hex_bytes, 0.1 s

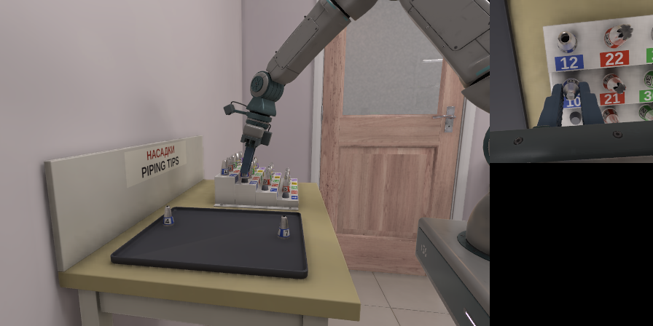R 1 132 739, -26 97 4, 18 1 98, 19. Camera 233, 0 16 99, 100 1 0

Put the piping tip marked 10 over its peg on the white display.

7F1802833800800800D9D
